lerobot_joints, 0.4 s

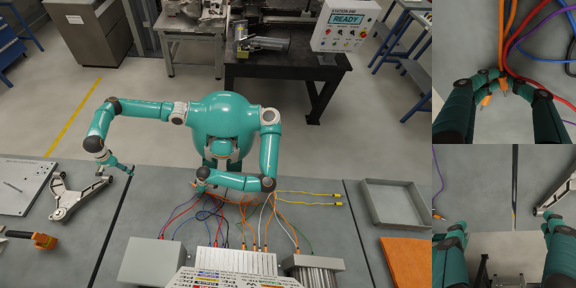R joints 8 102 18 101 -76 103 -74, 346 -501 1076, -1 -1 -100, 1 -100 1, 126, tips 0 -75 146, 12 74 147, -12 74 147. L joints 82 17 -75 103 -108 85 91, 310 -101 843, -3 -10 -99, 99 -16 -1, 9, tips 0 12 145, 12 -14 146, -12 -14 147. Torso joints 473. Base. Camera 799 26 1972, -59 -5 -80, -8 100 0
{"right_j1.pos": 8.2, "right_j2.pos": 101.9, "right_j3.pos": 17.8, "right_j4.pos": 100.7, "right_j5.pos": -75.7, "right_j6.pos": 102.7, "right_j7.pos": -73.9, "right_grip.pos": 100, "right_thumb_x.pos": 0.0, "right_thumb_y.pos": -75.0, "right_thumb_z.pos": 145.6, "right_index_x.pos": 11.5, "right_index_y.pos": 73.7, "right_index_z.pos": 146.7, "right_middle_x.pos": -11.5, "right_middle_y.pos": 73.7, "right_middle_z.pos": 146.7, "left_j1.pos": 82.1, "left_j2.pos": 17.0, "left_j3.pos": -75.1, "left_j4.pos": 102.6, "left_j5.pos": -108.0, "left_j6.pos": 85.2, "left_j7.pos": 91.2, "left_grip.pos": 7, "left_thumb_x.pos": 0.0, "left_thumb_y.pos": 11.8, "left_thumb_z.pos": 145.1, "left_index_x.pos": 11.5, "left_index_y.pos": -14.4, "left_index_z.pos": 146.3, "left_middle_x.pos": -11.5, "left_middle_y.pos": -14.2, "left_middle_z.pos": 146.6, "t1.pos": 473.1, "forward.pos": 0.0, "left.pos": 0.0, "turn_left.pos": 0.0}

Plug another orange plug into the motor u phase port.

{"right_j1.pos": 8.2, "right_j2.pos": 101.9, "right_j3.pos": 17.8, "right_j4.pos": 100.7, "right_j5.pos": -75.7, "right_j6.pos": 102.7, "right_j7.pos": -73.9, "right_grip.pos": 100, "right_thumb_x.pos": 0.0, "right_thumb_y.pos": -74.9, "right_thumb_z.pos": 145.6, "right_index_x.pos": 11.5, "right_index_y.pos": 73.6, "right_index_z.pos": 146.8, "right_middle_x.pos": -11.5, "right_middle_y.pos": 73.6, "right_middle_z.pos": 146.8, "left_j1.pos": 82.5, "left_j2.pos": 17.4, "left_j3.pos": -74.6, "left_j4.pos": 107.6, "left_j5.pos": -107.8, "left_j6.pos": 86.9, "left_j7.pos": 95.5, "left_grip.pos": 0, "left_thumb_x.pos": 0.0, "left_thumb_y.pos": -3.6, "left_thumb_z.pos": 137.9, "left_index_x.pos": 11.5, "left_index_y.pos": -0.9, "left_index_z.pos": 141.3, "left_middle_x.pos": -11.5, "left_middle_y.pos": -0.3, "left_middle_z.pos": 141.3, "t1.pos": 473.2, "forward.pos": -0.1, "left.pos": 0.0, "turn_left.pos": 0.0}
